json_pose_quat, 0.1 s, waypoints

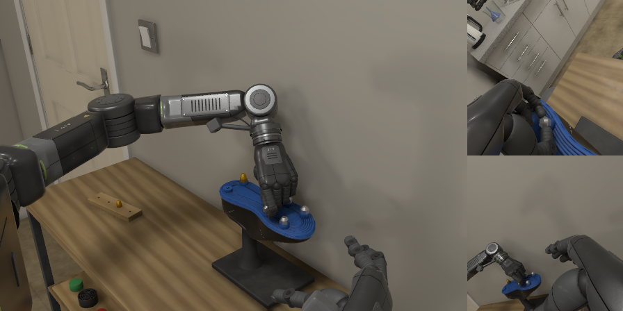R 463 -99 356, -21 95 -22, 93 27 25, 96, tips 15 -12 123, 21 106 124, 4 106 125, -13 107 122, -28 104 102. L 517 293 204, 0 0 -100, 7 100 0, 5, tips 17 -33 106, 18 -60 107, 7 -45 63, -10 -43 56, -22 -42 51. Base. Camera 246 -622 785, 20 88 -43, 97 -24 -6
{"right": {"position": [0.463, -0.099, 0.356], "rotation": [0.433, -0.406, -0.667, -0.450], "gripper": 0.096, "thumb": [0.015, -0.012, 0.123], "index": [0.021, 0.106, 0.124], "middle": [0.004, 0.106, 0.125], "ring": [-0.013, 0.107, 0.122], "little": [-0.028, 0.104, 0.102]}, "left": {"position": [0.517, 0.293, 0.204], "rotation": [0.002, 0.034, 0.999, 0.000], "gripper": 0.005, "thumb": [0.017, -0.033, 0.106], "index": [0.018, -0.060, 0.107], "middle": [0.007, -0.045, 0.063], "ring": [-0.010, -0.043, 0.056], "little": [-0.022, -0.042, 0.051]}, "base": [0.000, 0.000, 0.000]}

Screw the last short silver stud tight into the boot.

{"right": {"position": [0.462, -0.099, 0.356], "rotation": [0.433, -0.406, -0.667, -0.451]}, "left": {"position": [0.517, 0.295, 0.207], "rotation": [0.001, -0.273, 0.962, 0.001], "gripper": 0.010, "thumb": [0.017, -0.029, 0.106], "index": [0.018, -0.064, 0.107], "middle": [0.007, -0.044, 0.067], "ring": [-0.010, -0.042, 0.057], "little": [-0.021, -0.041, 0.052]}, "base": [-0.001, 0.000, 0.000]}
